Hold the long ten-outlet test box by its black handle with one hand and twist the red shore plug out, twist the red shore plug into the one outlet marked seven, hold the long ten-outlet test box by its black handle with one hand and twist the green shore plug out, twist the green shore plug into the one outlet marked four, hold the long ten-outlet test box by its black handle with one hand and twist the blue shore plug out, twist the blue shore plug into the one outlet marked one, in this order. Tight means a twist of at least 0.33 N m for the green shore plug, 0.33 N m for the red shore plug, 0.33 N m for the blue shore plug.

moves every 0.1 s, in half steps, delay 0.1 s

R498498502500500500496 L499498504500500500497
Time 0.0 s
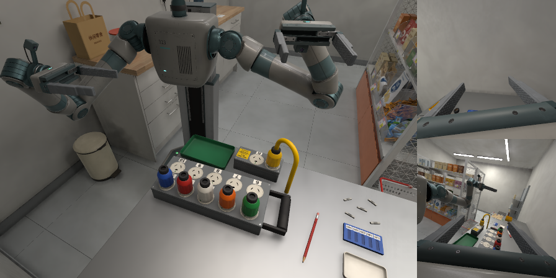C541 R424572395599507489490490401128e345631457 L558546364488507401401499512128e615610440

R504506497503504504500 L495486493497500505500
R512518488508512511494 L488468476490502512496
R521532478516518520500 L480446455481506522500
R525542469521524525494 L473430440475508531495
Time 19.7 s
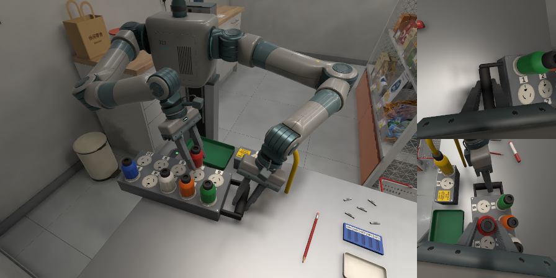C541 R489632367529594480444500417047e397593418 L522657345465593487410471533030e604584415

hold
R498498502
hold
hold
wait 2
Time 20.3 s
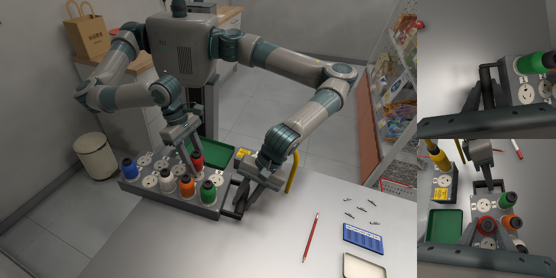C541 R489635368529594480444500417047e397596419 L522657345465593487410471533030e604584415

R498498502497498494500
R498500500494498491500
R498500500492498487500
R498498500492500487500
hold
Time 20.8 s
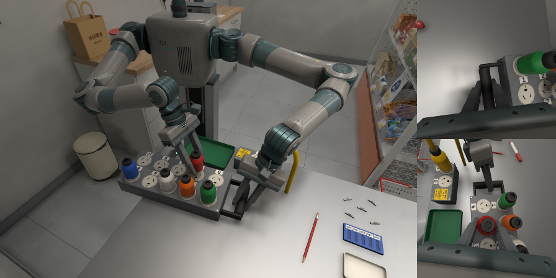C541 R489636367534591478445500417047e393599420 L522657345465593487410471533030e604584415

hold
hold
R501498504
hold
hold
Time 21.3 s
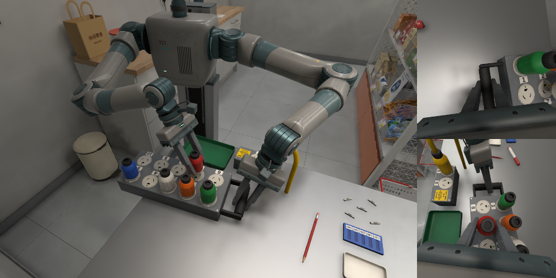C541 R489636367536590476444500417047e392600420 L522657345465593487410471533030e604584415

hold
R500500502500498500500
R500504502
R500508502
R500512502
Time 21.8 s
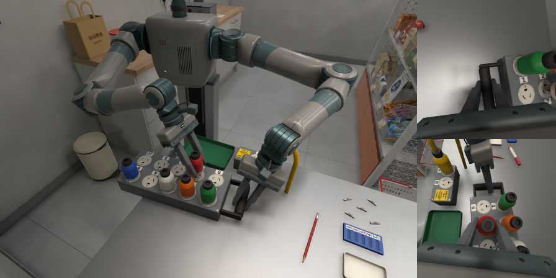C541 R489636367536590477445500416047e392600420 L522657345465593487410471533030e604584415

R498514502
R498514502
R499514504
R501512504 L499498504
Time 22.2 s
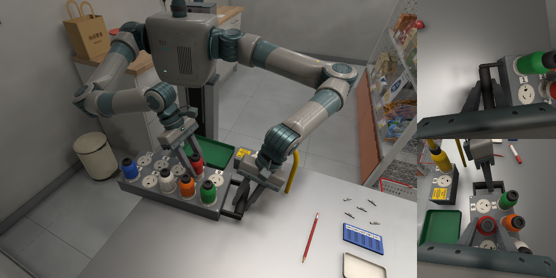C541 R489639367536590477445501416047e392601420 L522657345465593487410471533030e604584415

hold
hold
hold
hold
R501508504496500501500
